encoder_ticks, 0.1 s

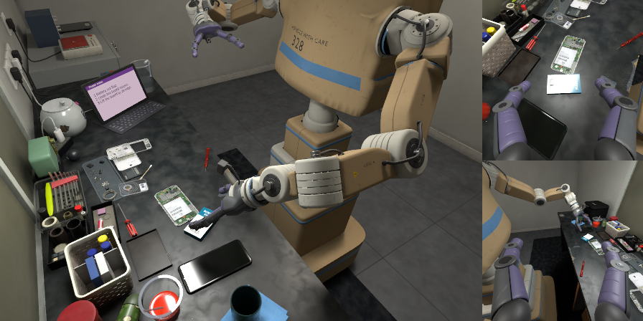R joints 20 63 0 129 -52 32 165, 319 -173 302, 15 96 -22, 98 -17 -7, 126, tips 0 -74 146, 0 74 147. L joints 54 31 -25 61 -76 -12 122, 548 219 92, 37 -63 -68, -86 -50 0, 106, tips 0 62 146, 0 -61 147. Torso joints 437. Camera 713 647 615, -39 -66 -64, -86 50 0
2276,2761,2046,3512,1452,2410,3928,126,0,-74,146,0,74,147,2662,2397,1761,2741,1179,1914,3435,106,0,62,146,0,-61,147,437

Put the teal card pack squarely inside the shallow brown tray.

2275,2761,2046,3512,1452,2409,3928,126,0,-74,146,0,74,147,2661,2394,1758,2733,1186,1914,3427,100,0,57,147,0,-57,147,437
